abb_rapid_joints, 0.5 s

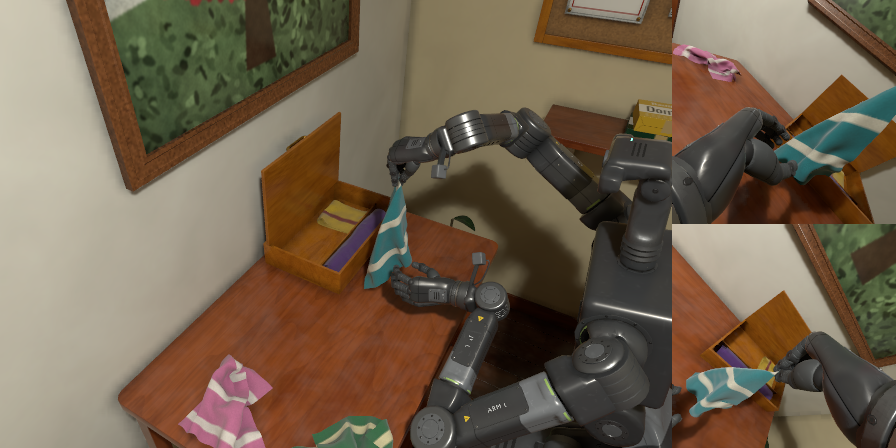R joints 128 12 -79 82 67 -101 54, 560 -24 351, 19 -24 -95, 98 9 17, 0, tips 15 44 125, 23 53 126, 3 49 127, -13 47 122, -27 49 110. L joints 58 28 -67 136 -16 -97 147, 496 40 151, 74 -63 -24, -65 -76 1, 33, tips 15 -23 124, 21 -71 125, 4 -71 125, -12 -71 122, -28 -74 109. Torso joints 183. Camera 237 894 982, 37 -69 -62, -88 -47 0
T_ROB_R: MoveAbsJ [128.4,11.9,-79.0,81.5,66.8,-101.1,54.1], vmax, fine, tool0;
T_ROB_R: g_MoveTo 0.0;
T_ROB_R: Set_thumb [14.6,43.8,125.2];
T_ROB_R: Set_index [22.9,52.8,126.4];
T_ROB_R: Set_middle [3.2,48.8,126.7];
T_ROB_R: Set_ring [-12.8,46.6,122.0];
T_ROB_R: Set_little [-27.3,49.2,109.6];
T_ROB_L: MoveAbsJ [58.1,28.1,-66.6,136.5,-16.4,-97.1,146.9], vmax, fine, tool0;
T_ROB_L: g_MoveTo 33.5;
T_ROB_L: Set_thumb [15.0,-22.7,124.1];
T_ROB_L: Set_index [21.2,-70.9,125.2];
T_ROB_L: Set_middle [3.9,-71.4,125.1];
T_ROB_L: Set_ring [-12.2,-71.4,121.7];
T_ROB_L: Set_little [-27.5,-73.5,109.1];
Set_torso [182.8];

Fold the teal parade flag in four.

T_ROB_R: g_MoveTo 0.4;
T_ROB_R: Set_thumb [17.3,68.9,114.9];
T_ROB_R: Set_index [19.7,36.9,120.1];
T_ROB_R: Set_middle [4.6,40.4,122.4];
T_ROB_R: Set_ring [-12.8,46.5,122.0];
T_ROB_R: Set_little [-27.2,49.2,109.6];
T_ROB_L: MoveAbsJ [57.6,28.3,-66.9,136.6,-17.0,-96.9,147.1], vmax, fine, tool0;
T_ROB_L: g_MoveTo 33.4;
T_ROB_L: Set_thumb [15.0,-22.8,124.1];
T_ROB_L: Set_index [21.3,-70.9,125.3];
T_ROB_L: Set_middle [4.0,-71.8,125.2];
T_ROB_L: Set_ring [-12.1,-71.6,121.7];
T_ROB_L: Set_little [-27.8,-73.1,109.5];
